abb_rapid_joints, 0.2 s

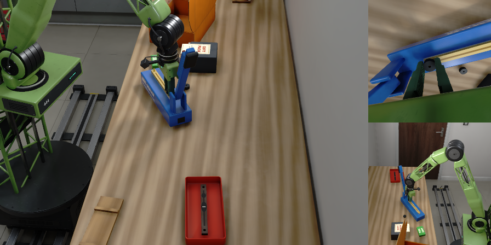R joints 5 26 117 0 36 134, 714 -54 75, 0 0 -100, -65 76 0, 24. Torso joints 541. Base. Camera 1272 -1378 1088, -28 73 -62, 94 35 -2
MoveAbsJ [4.8,26.2,117.4,0.4,36.4,134.4], vmax, fine, tool0;
g_MoveTo 23.9;
Set_torso [540.7];
Set_base [0.0,0.0,0.0];

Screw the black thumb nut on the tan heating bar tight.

MoveAbsJ [4.7,26.0,117.7,0.2,35.8,135.4], vmax, fine, tool0;
g_MoveTo 35.1;
Set_base [0.1,-0.2,0.0];
